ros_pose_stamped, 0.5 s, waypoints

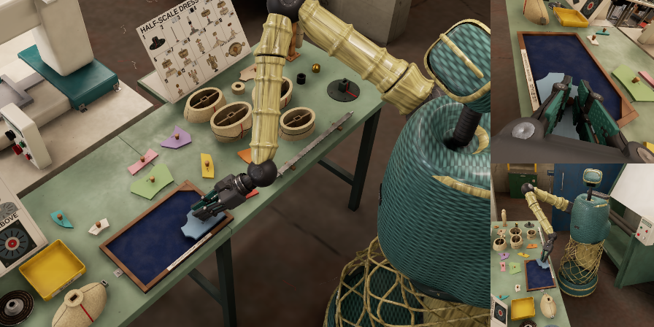R 709 45 825, 76 30 -58, 36 -93 0, 13. Camera 385 977 2176, 13 -64 -76, -99 -17 -2
pose: {position: {x: 0.7088, y: 0.0445, z: 0.8254}, orientation: {x: -0.874, y: -0.165, z: -0.450, w: 0.084}}
gripper: {position: 0.0135}

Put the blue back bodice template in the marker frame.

pose: {position: {x: 0.7052, y: 0.0436, z: 0.8143}, orientation: {x: -0.875, y: -0.165, z: -0.447, w: 0.083}}
gripper: {position: 0.0000}
